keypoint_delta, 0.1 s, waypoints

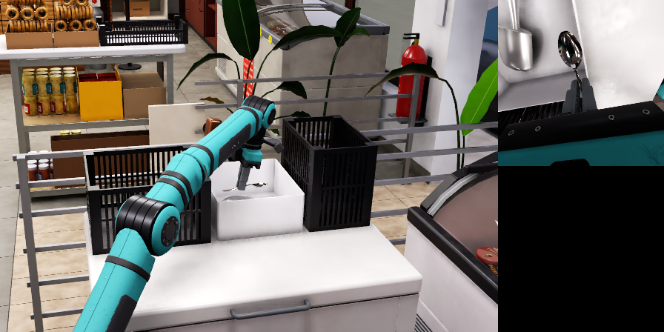R -1 804 1821, -19 98 -6, 29 0 -96, 6. Camera 1756, 1 38 93, 100 -3 0

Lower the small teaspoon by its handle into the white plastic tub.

R520560560502500496498500504
